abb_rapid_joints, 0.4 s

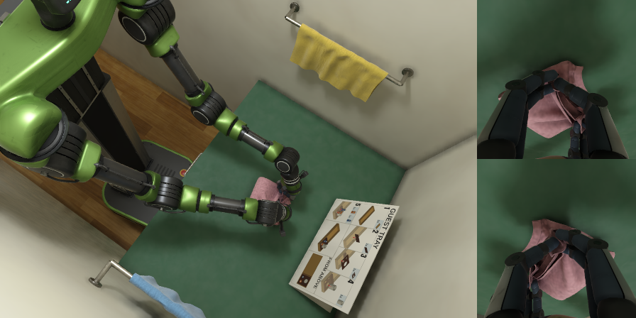R joints -16 31 58 16 -53 154, 688 -26 854, 0 0 -100, -81 -59 0, 0, tips 0 -5 141, 12 7 144, -12 7 145. L joints -9 28 64 20 -56 148, 688 97 855, 0 0 -100, 82 -57 0, 0, tips 0 5 142, 12 -7 145, -12 -8 145. Torso joints 678. Base. Camera 537 -327 2170, -6 34 -94, 91 40 9
T_ROB_R: MoveAbsJ [-15.7,31.3,58.3,16.2,-52.6,154.2], vmax, fine, tool0;
T_ROB_R: g_MoveTo 0.0;
T_ROB_R: Set_thumb [0.0,-4.7,141.3];
T_ROB_R: Set_index [11.5,7.1,144.4];
T_ROB_R: Set_middle [-11.5,7.1,144.6];
T_ROB_L: MoveAbsJ [-8.7,27.9,64.1,19.9,-56.4,148.1], vmax, fine, tool0;
T_ROB_L: g_MoveTo 0.0;
T_ROB_L: Set_thumb [0.0,4.7,141.6];
T_ROB_L: Set_index [11.5,-7.1,144.9];
T_ROB_L: Set_middle [-11.5,-7.6,145.0];
Set_torso [677.7];
Set_base [0.0,0.0,0.0];

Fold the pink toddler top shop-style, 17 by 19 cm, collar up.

T_ROB_R: MoveAbsJ [-15.3,31.9,55.6,16.9,-50.6,153.0], vmax, fine, tool0;
T_ROB_R: Set_thumb [0.0,10.5,133.1];
T_ROB_R: Set_index [11.5,-6.5,138.2];
T_ROB_R: Set_middle [-11.5,-7.7,137.6];
T_ROB_L: MoveAbsJ [-8.3,28.3,61.5,20.7,-54.5,146.8], vmax, fine, tool0;
T_ROB_L: Set_thumb [0.0,-11.3,132.6];
T_ROB_L: Set_index [11.5,7.7,137.9];
T_ROB_L: Set_middle [-11.5,7.8,137.8];
